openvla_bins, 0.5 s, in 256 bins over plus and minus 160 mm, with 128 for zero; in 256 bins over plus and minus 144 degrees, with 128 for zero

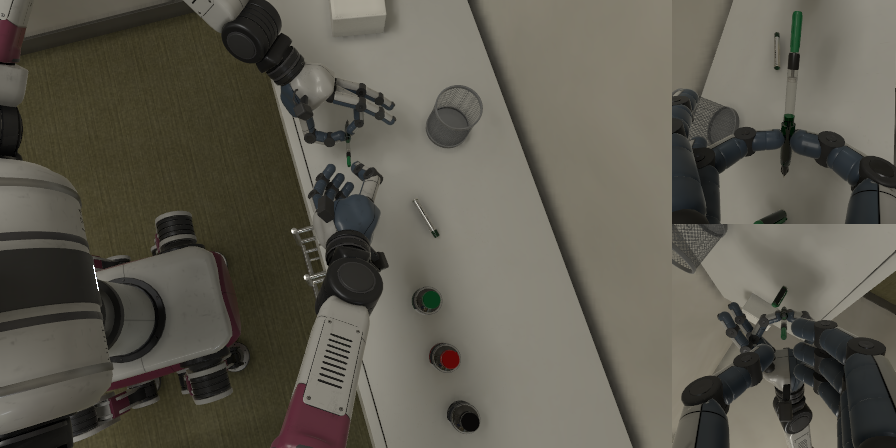R 18 -74 790, 2 -69 72, -77 45 45, 16, tips 0 -18 145, 23 15 147, 0 16 147, -23 15 147. L 25 -153 875, 64 58 50, -76 45 46, 4, tips 0 14 129, 23 -78 145, 0 -7 130, -23 -78 145. Camera 918, 0 -19 -98

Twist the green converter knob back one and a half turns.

126 131 124 127 162 92 31 128 129 128 128 128 128 128 128 128 128 128 128 128 128 128 128 128 128 0 128 128 128 128 128 128 128 128 128 128 128 128
